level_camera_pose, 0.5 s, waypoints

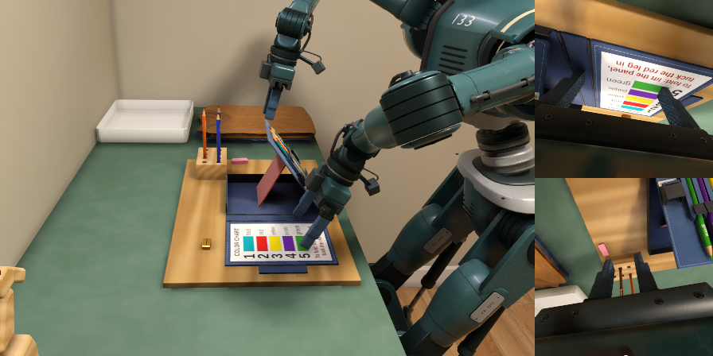R 15 375 1191, -22 97 -3, 11 -1 -99, 31. L 86 515 897, -48 87 -3, 6 0 -100, 109. Base. Camera 545, 1 42 91, 100 -3 0
R504594548478597497511499401031 L521629474452587497506500400109 B500500500

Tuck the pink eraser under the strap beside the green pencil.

R490615561476597495517499401031 L522630474453588497506500400110
